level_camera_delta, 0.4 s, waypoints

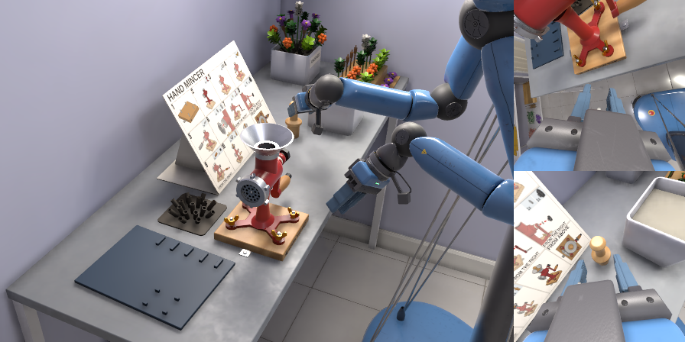R 141 782 1504, -24 65 72, 95 0 32, 52. L 199 794 1052, -62 79 -3, 64 52 57, 32. Base. Camera 901, 1 55 83, 100 -1 0

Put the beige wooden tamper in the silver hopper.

R486537545501501500500 L500500500 B500500500
